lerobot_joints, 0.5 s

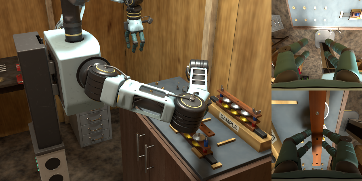R joints 72 47 -77 104 -101 93 54, 463 -183 129, -2 1 -100, -100 -2 2, 22, tips 18 -18 131, 19 20 131, -19 20 131, -19 -19 131. L joints 148 49 -122 122 -53 86 -29, 362 175 332, 0 0 -100, 0 -100 0, 40, tips 18 28 131, 19 -28 131, -19 -28 131, -19 28 131. Torso joints 712. Base. Camera -159 -1049 831, 34 81 -48, 91 -40 -2
{"right_j1.pos": 71.9, "right_j2.pos": 47.3, "right_j3.pos": -76.8, "right_j4.pos": 104.4, "right_j5.pos": -101.0, "right_j6.pos": 92.9, "right_j7.pos": 54.4, "right_grip.pos": 20, "right_thumb_x.pos": 18.4, "right_thumb_y.pos": -18.4, "right_thumb_z.pos": 130.6, "right_index_x.pos": 18.6, "right_index_y.pos": 20.3, "right_index_z.pos": 130.8, "right_middle_x.pos": -18.6, "right_middle_y.pos": 19.8, "right_middle_z.pos": 131.4, "right_ring_x.pos": -18.6, "right_ring_y.pos": -18.9, "right_ring_z.pos": 130.8, "left_j1.pos": 147.6, "left_j2.pos": 49.2, "left_j3.pos": -122.2, "left_j4.pos": 121.6, "left_j5.pos": -53.1, "left_j6.pos": 85.9, "left_j7.pos": -29.5, "left_grip.pos": 36, "left_thumb_x.pos": 18.4, "left_thumb_y.pos": 27.7, "left_thumb_z.pos": 131.1, "left_index_x.pos": 18.6, "left_index_y.pos": -28.4, "left_index_z.pos": 131.1, "left_middle_x.pos": -18.6, "left_middle_y.pos": -27.9, "left_middle_z.pos": 131.0, "left_ring_x.pos": -18.6, "left_ring_y.pos": 28.0, "left_ring_z.pos": 130.8, "t1.pos": 711.9, "forward.pos": 0.0, "left.pos": 0.0, "turn_left.pos": 0.0}

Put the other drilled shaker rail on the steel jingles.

{"right_j1.pos": 71.3, "right_j2.pos": 48.3, "right_j3.pos": -77.0, "right_j4.pos": 106.5, "right_j5.pos": -101.1, "right_j6.pos": 93.1, "right_j7.pos": 55.7, "right_grip.pos": 7, "right_thumb_x.pos": 18.4, "right_thumb_y.pos": -7.6, "right_thumb_z.pos": 126.6, "right_index_x.pos": 18.6, "right_index_y.pos": 3.8, "right_index_z.pos": 124.5, "right_middle_x.pos": -18.6, "right_middle_y.pos": 2.4, "right_middle_z.pos": 124.8, "right_ring_x.pos": -18.6, "right_ring_y.pos": -3.0, "right_ring_z.pos": 124.5, "left_j1.pos": 147.6, "left_j2.pos": 49.2, "left_j3.pos": -122.2, "left_j4.pos": 121.6, "left_j5.pos": -53.1, "left_j6.pos": 85.9, "left_j7.pos": -29.5, "left_grip.pos": 36, "left_thumb_x.pos": 18.4, "left_thumb_y.pos": 27.7, "left_thumb_z.pos": 131.2, "left_index_x.pos": 18.6, "left_index_y.pos": -28.5, "left_index_z.pos": 131.3, "left_middle_x.pos": -18.6, "left_middle_y.pos": -28.4, "left_middle_z.pos": 131.1, "left_ring_x.pos": -18.6, "left_ring_y.pos": 28.7, "left_ring_z.pos": 131.1, "t1.pos": 711.9, "forward.pos": 0.1, "left.pos": 0.0, "turn_left.pos": 0.0}
